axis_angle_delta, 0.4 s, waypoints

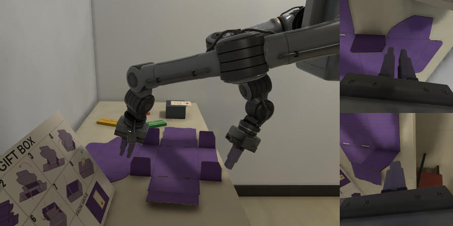R 322 100 70, 39 17 -90, -91 -11 -41, 0. L 666 109 96, 27 -21 -94, 96 0 28, 13. Base. Camera 466 879 510, 7 -94 -33, -100 -8 3

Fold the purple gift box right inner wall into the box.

right position: 1.1 0.0 -1.5; rotation: 0.39 -0.60 -0.70 0.7
left position: -0.8 -0.1 -1.2
base: 0.0 0.0 0.0
